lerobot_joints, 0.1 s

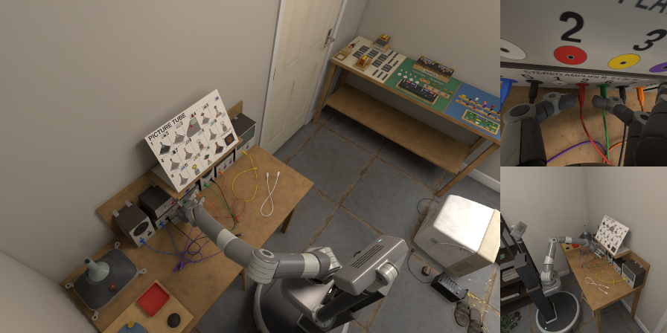R joints -62 51 -60 91 36 31 75, 780 197 47, 62 -13 -77, -3 -99 14, 25, tips 0 -25 158, 30 125 157, 0 24 159, -30 122 159. Torso joints 533. Camera 116 593 1460, 33 -49 -81, -77 -63 7
{"j1.pos": -62.0, "j2.pos": 51.3, "j3.pos": -59.9, "j4.pos": 91.2, "j5.pos": 35.6, "j6.pos": 30.9, "j7.pos": 75.0, "grip.pos": 17, "thumb_x.pos": 0.0, "thumb_y.pos": -24.7, "thumb_z.pos": 157.7, "index_x.pos": 30.3, "index_y.pos": 124.9, "index_z.pos": 156.6, "middle_x.pos": 0.0, "middle_y.pos": 23.8, "middle_z.pos": 159.0, "ring_x.pos": -30.3, "ring_y.pos": 122.3, "ring_z.pos": 159.2, "t1.pos": 533.1}

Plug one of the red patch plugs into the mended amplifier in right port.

{"j1.pos": -62.5, "j2.pos": 51.1, "j3.pos": -60.2, "j4.pos": 91.5, "j5.pos": 35.4, "j6.pos": 31.1, "j7.pos": 75.1, "grip.pos": 14, "thumb_x.pos": 0.0, "thumb_y.pos": -24.0, "thumb_z.pos": 157.5, "index_x.pos": 30.3, "index_y.pos": 125.0, "index_z.pos": 156.5, "middle_x.pos": 0.0, "middle_y.pos": 21.8, "middle_z.pos": 159.7, "ring_x.pos": -30.3, "ring_y.pos": 127.8, "ring_z.pos": 153.2, "t1.pos": 533.1}
